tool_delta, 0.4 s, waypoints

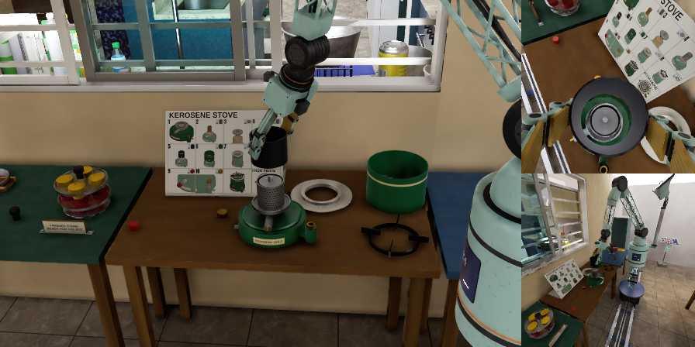R -13 741 1459, -32 90 29, 68 0 74, 108. Base. Camera 1041, -2 50 87, 100 5 0

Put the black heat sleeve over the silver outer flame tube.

R460500581500500500497 B500500500
